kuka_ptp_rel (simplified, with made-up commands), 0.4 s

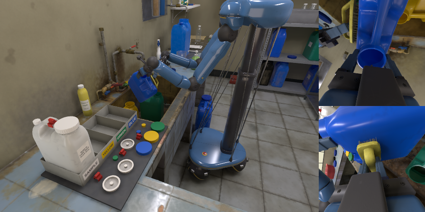R joints -24 24 89 41 -76 1, 571 160 482, 21 79 -58, 52 -59 -61, 24. L joints 27 24 104 51 -102 146, 607 293 557, 54 -58 -61, 59 78 -22, 76. Torso joints 706. Base. Camera 139 1403 1039, 25 -81 -53, -96 -29 -1

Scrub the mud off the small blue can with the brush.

R: PTP_REL {A1 3.24, A2 -0.03, A3 -5.97, A4 2.69, A5 2.36, A6 -6.70}
R: GRIP(14.5)
L: PTP_REL {A1 0.46, A2 -0.23, A3 0.45, A4 0.42, A5 -0.27, A6 -0.06}
L: GRIP(66.2)
